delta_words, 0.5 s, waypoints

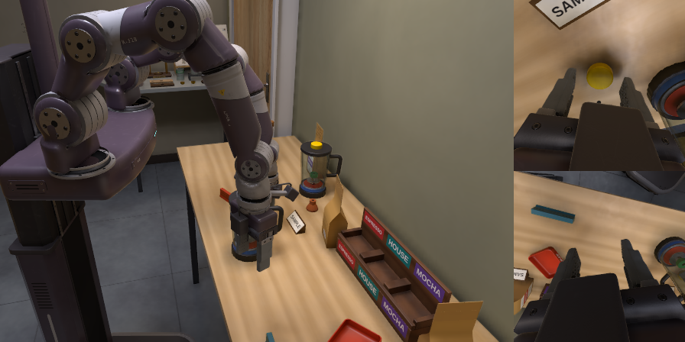R -2 546 669, -1 100 0, -63 -1 78, 60. L 38 705 1062, 0 100 0, -34 0 -94, 64. Base. Camera 746, 1 46 89, 100 -1 0

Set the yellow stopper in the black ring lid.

R right 0 L left 2 down 17 tipaway 0 B500500500
